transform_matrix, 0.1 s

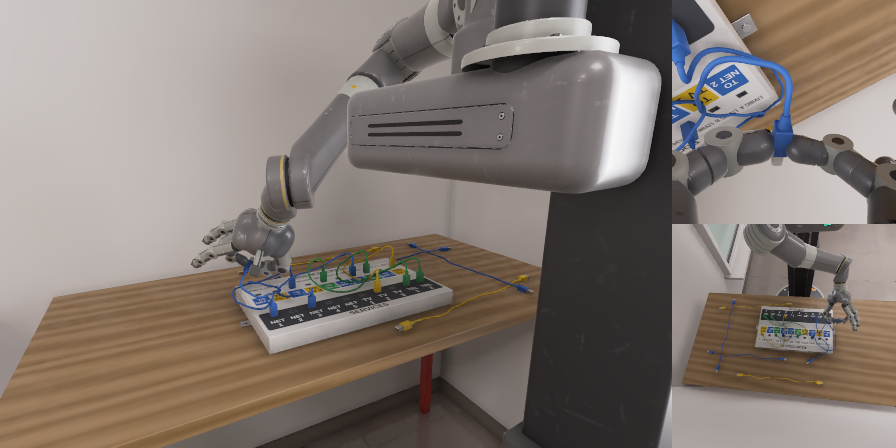R 525 176 138, 71 7 -70, 34 84 43, 7, tips 0 -19 159, 30 95 176, 0 12 157, -30 94 177. Base. Camera -218 405 404, 83 -50 -23, -52 -85 -1
matrix: -0.615 0.338 0.712 0.525 0.544 0.836 0.073 0.176 -0.571 0.432 -0.698 0.138; gripper: 0.007; thumb: 0.000 -0.019 0.159; index: 0.030 0.095 0.176; middle: 0.000 0.012 0.157; ring: -0.030 0.094 0.177
base: 0.000 0.000 0.000

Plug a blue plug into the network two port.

matrix: -0.690 0.069 0.721 0.524 0.339 0.910 0.237 0.197 -0.640 0.408 -0.651 0.140; gripper: 0.000; thumb: 0.000 0.001 0.146; index: 0.030 0.094 0.176; middle: 0.000 -0.013 0.142
